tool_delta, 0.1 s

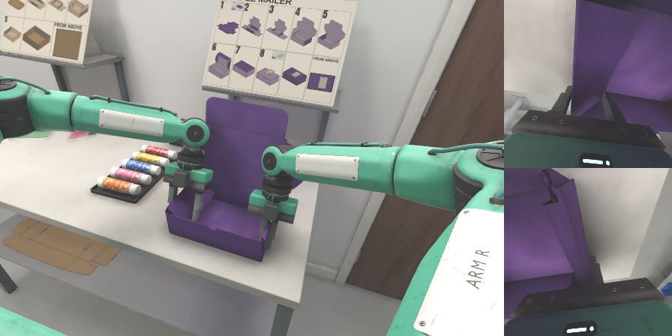R 70 499 426, -10 94 -33, 96 0 -29, 10. L -144 471 486, -12 92 -38, 95 -1 -30, 58. Base. Camera 521, 4 55 83, 100 -7 0

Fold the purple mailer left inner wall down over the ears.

R501501514500492500498 L502498501500500500499 B500500500
